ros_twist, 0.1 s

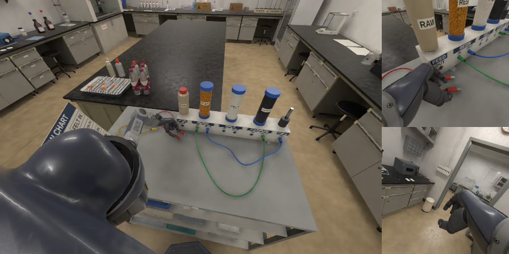R 198 -540 262, -11 -54 -84, -56 -66 50, 15, tips 15 26 124, 15 69 126, 7 43 74, -10 40 66, -22 39 59. L 489 488 37, 7 -54 -84, -99 -13 0, 16, tips 15 -25 125, 15 -68 125, 6 -44 75, -10 -41 66, -22 -40 60. Base. Head 39 46. Camera 95 52 693, 54 44 -72, 63 -78 0

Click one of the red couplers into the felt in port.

right_twist: {linear: {x: 0.000, y: 0.000, z: 0.000}, angular: {x: 0.00, y: 0.00, z: 0.00}}
right_gripper: {position: 0.016}
right_thumb: {thumb_x: 0.000, thumb_y: 0.000, thumb_z: 0.000}
right_index: {index_x: 0.000, index_y: 0.000, index_z: 0.000}
right_middle: {middle_x: 0.000, middle_y: 0.000, middle_z: 0.000}
right_ring: {ring_x: 0.000, ring_y: 0.000, ring_z: 0.000}
right_little: {little_x: 0.000, little_y: 0.000, little_z: 0.000}
left_twist: {linear: {x: 0.004, y: -0.029, z: -0.046}, angular: {x: 0.00, y: 0.00, z: 0.00}}
left_gripper: {position: 0.016}
left_thumb: {thumb_x: 0.000, thumb_y: 0.000, thumb_z: 0.000}
left_index: {index_x: 0.000, index_y: 0.000, index_z: 0.000}
left_middle: {middle_x: 0.000, middle_y: 0.000, middle_z: 0.000}
left_ring: {ring_x: 0.000, ring_y: 0.000, ring_z: 0.000}
left_little: {little_x: 0.000, little_y: 0.000, little_z: 0.000}
cmd_vel: {linear: {x: 0.000, y: 0.000}, angular: {z: 0.00}}
head: {pan: 0.00, tilt: 0.00}
